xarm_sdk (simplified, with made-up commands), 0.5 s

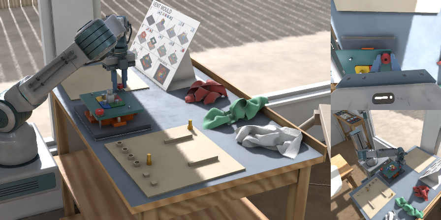R 474 132 937, -1 0 -100, 100 7 -1, 26. Base. Camera -125 -1539 1674, 38 82 -43, 91 -43 0
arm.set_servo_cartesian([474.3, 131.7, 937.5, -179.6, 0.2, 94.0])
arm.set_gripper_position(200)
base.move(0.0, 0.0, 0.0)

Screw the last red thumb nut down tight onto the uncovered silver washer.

arm.set_servo_cartesian([474.3, 131.7, 938.4, -180.1, 0.3, 31.7])
arm.set_gripper_position(0)
base.move(-0.2, 0.0, 0.0)
